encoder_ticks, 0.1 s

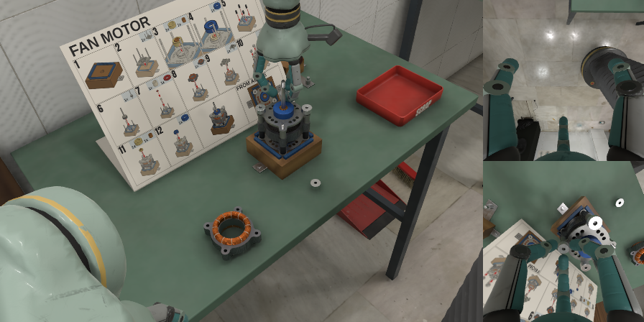R joints 97 42 -96 74 -120 110 101, 586 -315 129, 0 0 -100, 25 97 0, 23, tips 0 -19 146, 17 10 146, -17 10 147. L joints 114 43 -104 85 -112 115 -88, 540 290 231, 0 0 -100, 0 -100 0, 142, tips 0 82 147, 71 -41 147, -71 -41 147. Torso joints 349. Base. Camera 377 362 676, 29 -63 -72, -93 -35 -7
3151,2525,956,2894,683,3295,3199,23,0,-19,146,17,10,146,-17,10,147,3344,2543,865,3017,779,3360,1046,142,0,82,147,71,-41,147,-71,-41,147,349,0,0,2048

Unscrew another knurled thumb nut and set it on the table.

3143,2525,963,2893,677,3296,3255,13,0,-14,146,13,8,146,-12,7,147,3344,2543,865,3017,779,3360,1046,142,0,82,147,71,-41,147,-71,-41,147,349,0,0,2048
